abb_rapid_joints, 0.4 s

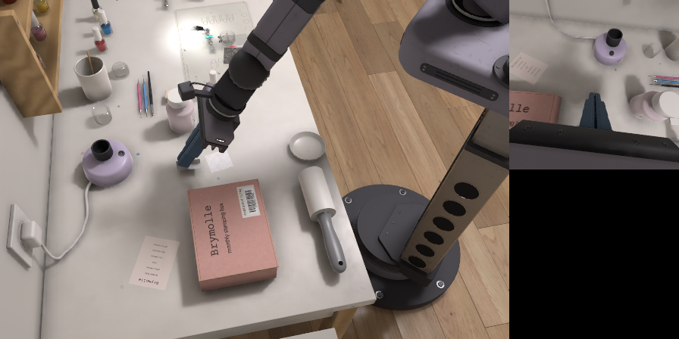R joints -57 58 84 -42 11 -125, 428 499 790, 37 35 -86, 66 -75 -1, 2. Torso joints 802. Camera -17 894 1593, 32 -47 -83, -83 -56 0
MoveAbsJ [-56.7,58.3,83.9,-42.1,10.6,-124.8], vmax, fine, tool0;
g_MoveTo 1.8;
Set_torso [801.9];

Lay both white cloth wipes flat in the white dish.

MoveAbsJ [-61.9,46.6,100.7,-56.1,17.2,-91.2], vmax, fine, tool0;
g_MoveTo 2.0;
